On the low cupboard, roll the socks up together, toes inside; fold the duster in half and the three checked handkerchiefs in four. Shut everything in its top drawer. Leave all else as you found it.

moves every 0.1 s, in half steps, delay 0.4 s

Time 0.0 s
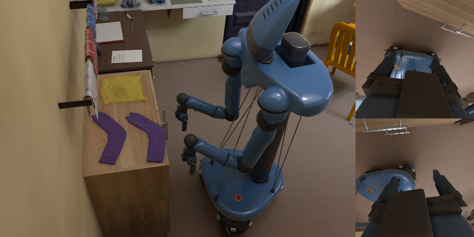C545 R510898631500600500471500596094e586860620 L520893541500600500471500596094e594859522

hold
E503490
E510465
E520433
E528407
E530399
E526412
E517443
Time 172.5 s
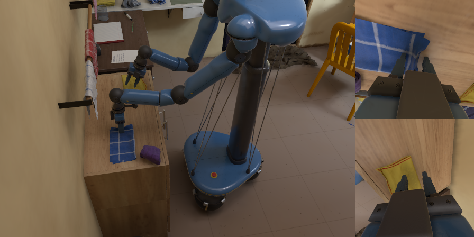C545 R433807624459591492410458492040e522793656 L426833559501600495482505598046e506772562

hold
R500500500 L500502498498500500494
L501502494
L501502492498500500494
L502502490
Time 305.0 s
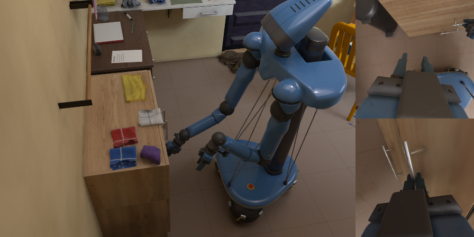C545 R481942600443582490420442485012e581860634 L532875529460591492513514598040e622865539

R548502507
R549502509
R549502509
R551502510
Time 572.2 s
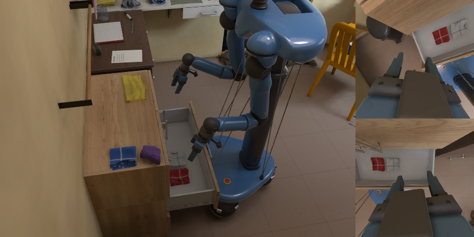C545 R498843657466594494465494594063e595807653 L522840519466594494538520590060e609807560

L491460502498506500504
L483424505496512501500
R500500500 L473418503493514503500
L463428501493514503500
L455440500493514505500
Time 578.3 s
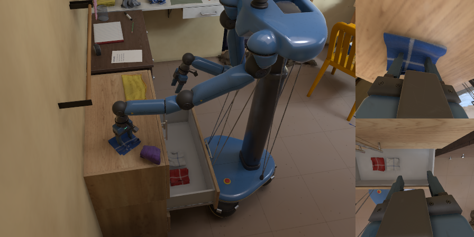C545 R498842657466594494465494594063e595806653 L434833538500600499570500571058e513765544

L509504516500470500500
L512504514500470500500
L512504512500468500500
L512504510500468498500
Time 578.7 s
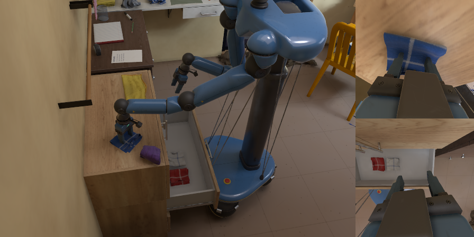C545 R498842657466594494465494594063e595806653 L435832542500600499551501586058e515768546

L513504508500470498500
L508504503500482500500
L504504501
hold
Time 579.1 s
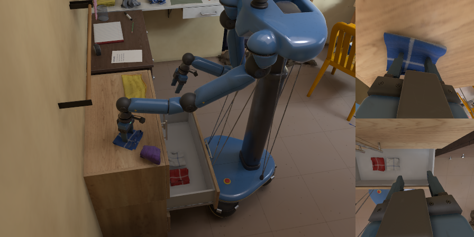C545 R498842657466594494465494594063e595806653 L437833545499600500533501594058e517772548

hold
L509504506500486500500
L515504509500472498500
L517504509500468498500
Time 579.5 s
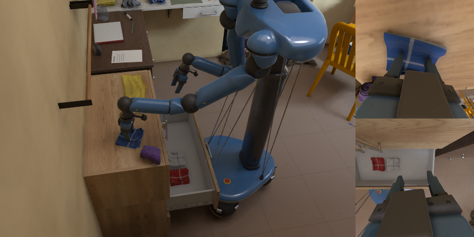C545 R498842657466594494465494594063e595806653 L438833546500600500517500599058e518773548

L517506509500468500500
L517506509500468500500
L517506507500468498500
L517506507500468498500
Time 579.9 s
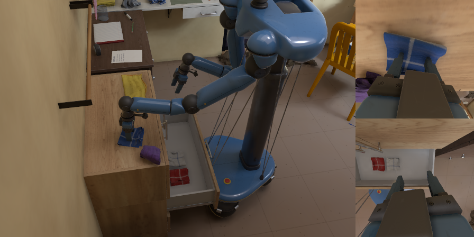C545 R498842657466594494465494594063e595806653 L440833547500600500504500600058e519775548

L519506508500468498500
L519506508500468498500
L519506506500468500500
L519506506500468500500
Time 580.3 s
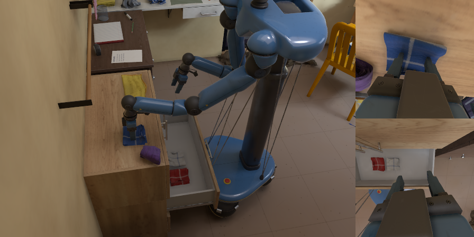C545 R498842657466594493465494594063e595806653 L443833549500600500480500598058e522778549

L520506504500468498500
L518506503500468498500
L518506503500468498500
L520506502500468498500
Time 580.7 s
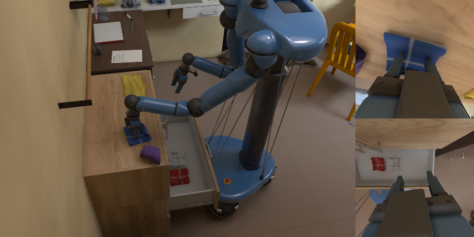C545 R498842657466594493465494594063e595806653 L446833550499600500460500592058e526782550

L520506502500468498500
L520506500500468500500
L520506500500468500500
L521506498500468498500
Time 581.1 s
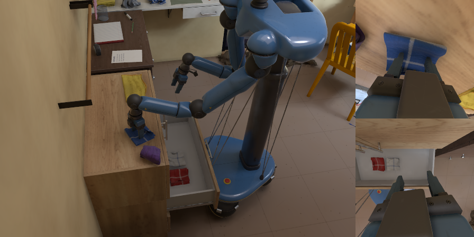C545 R498842657466594493465494594063e595806653 L450833551500600500437500578058e528784550

L521506498500468498500
L521506496500468498500
L521506496500468498500
L523506496500468500500
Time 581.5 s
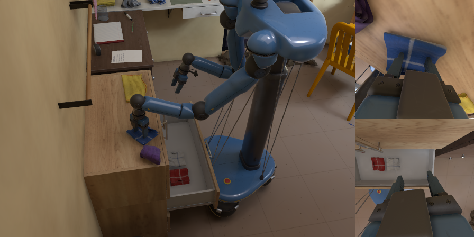C545 R498842657466594493465494594063e595806653 L453833551500600500420500561058e532787550

L523506494500468500500
L523506494500468498500
L523506494500468498500
L523506494500468500500
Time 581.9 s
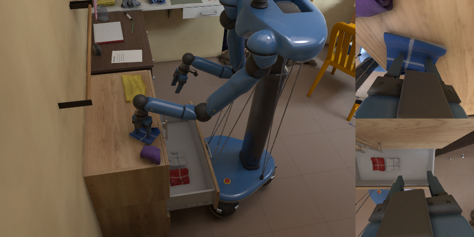C545 R498842657466594493465494594063e595806653 L457833550500600500408500540058e535790550

L526506493500466500500
L526506489500466498500
L527506487500468498500
L527506487500468500500
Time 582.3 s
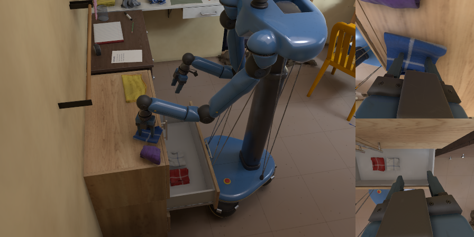C545 R498842657466594493465494594063e595806653 L462833549500600500401500517058e539793550

L527506487500470500500
L520506491500482498500
L509506496
L502506498500498500500
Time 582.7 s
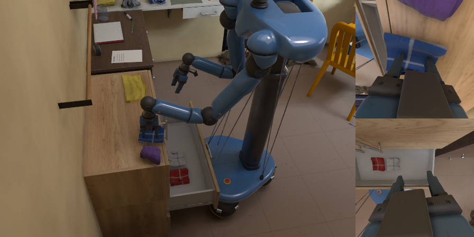C545 R498842657466594493465494594063e595806653 L467833547500600500400500493057e543795549

hold
hold
L502504498
L504496501
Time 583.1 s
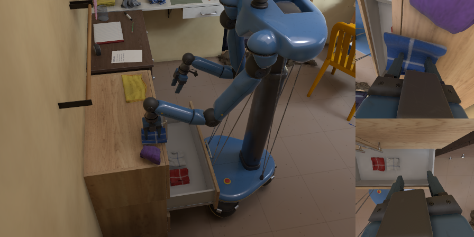C545 R498842657466594493465494594063e595806653 L470833546500600500402500482058e546797548

L506488501498500502490
L507488505497500504490
L510494510499500504490
L512498512
L512502512500500502500
L510502514499500504482
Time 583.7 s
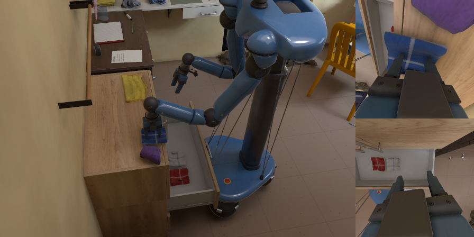C545 R498842657466594494465494594063e595806653 L470831546499600500402499482058e546798548

L507500518
L506500521500500502500
L504502523
L500504522
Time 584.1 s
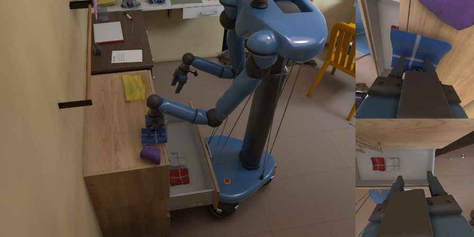C545 R498842657466594494465494594063e595806653 L472831548497600499402497482048e549799549

L498504522
L498504520500500502500
L497506516
L498508512
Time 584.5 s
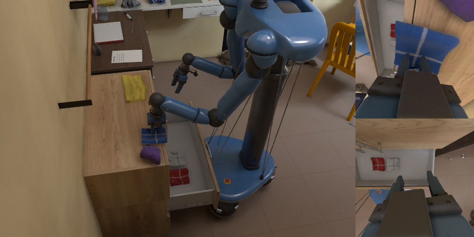C545 R498842657466594494465494594063e595806653 L474831553495600499402495482030e551800551

L499506508
hold
L500506502
L500498502500500502500
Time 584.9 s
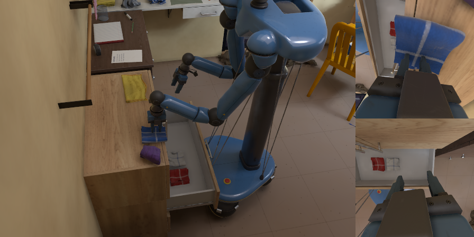C545 R498842657466594494465494594063e595806653 L473832557494600498402494482030e552800552

L500486502499500506530
L500474500498500512500
L503464496497500516500
L506458491496500520500
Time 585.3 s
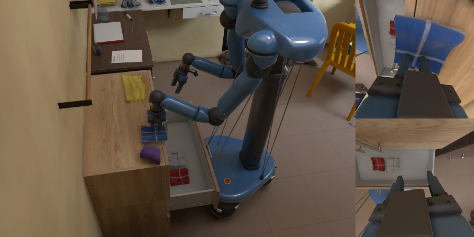C545 R498842657466594494465494594063e595806653 L473832558494600498402494482030e551800553

L506456487496500520500
L503472492498500512500
L500492498499500504500
hold
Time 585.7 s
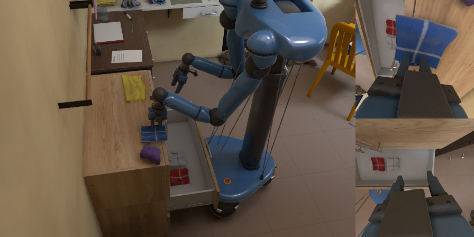C545 R498842657466594494465494594063e595806653 L473827558486599497403486482036e554801553

L500500500
L504500499500500502500
L517502495498500510500
L528506493496500520500
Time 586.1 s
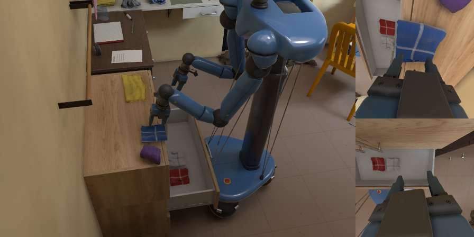C545 R498842657466594494465494594063e595806653 L474821556477597495404476482060e557803553

L532508492496500524500
L528510493496500524500
L522512492496500524500
L518514493496500524500
